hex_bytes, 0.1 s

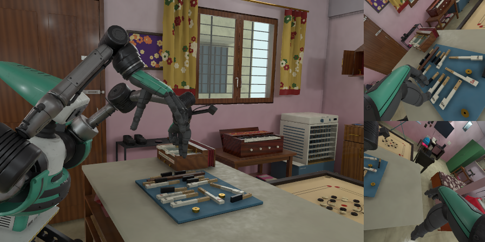R -57 107 699, 0 100 0, 100 0 1, 96, tips 15 -12 123, 21 106 124, 4 106 125, -13 107 122, -28 104 102. L 11 260 1042, 1 100 0, 11 0 -99, 18, tips 15 -30 125, 23 -63 126, 6 -63 126, -10 -40 66, -21 -39 59. Base. Camera 466, 0 13 99, 100 -2 0

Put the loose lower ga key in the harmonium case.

80080080080080080000080080080080080080080080080080080080080080080080A8048758018007ABCED800800800800800800800800800800800800800800800800800800
